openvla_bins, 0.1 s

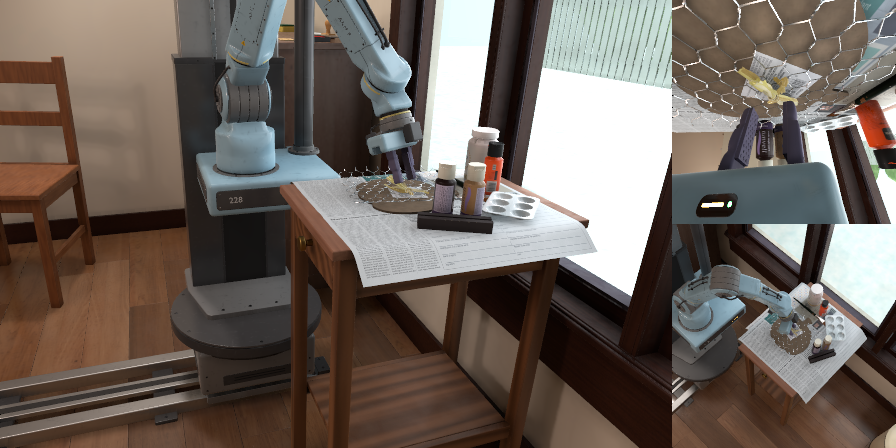R 145 -100 1059, 25 96 10, 70 -25 67, 30. Base. Camera 833, 3 -92 -38

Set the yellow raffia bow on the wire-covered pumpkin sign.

125 118 127 128 128 128 108 128 128 128
